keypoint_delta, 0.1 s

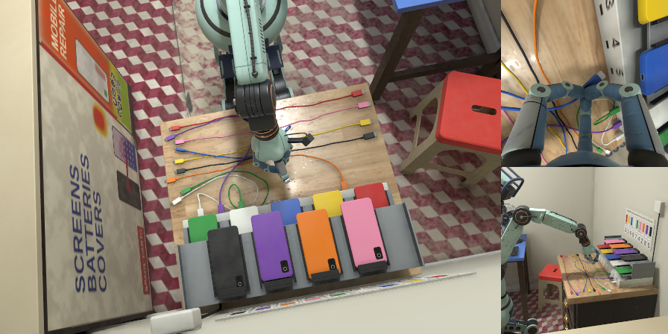R 1 1000 278, 18 91 -36, -60 -19 -77, 0, tips 0 -8 133, 7 4 130, -6 6 133. Base. Camera 1054, -7 96 28, 100 7 0

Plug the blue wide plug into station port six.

R484520491488498486489500496t500507495i495497497m509493492 B500500500
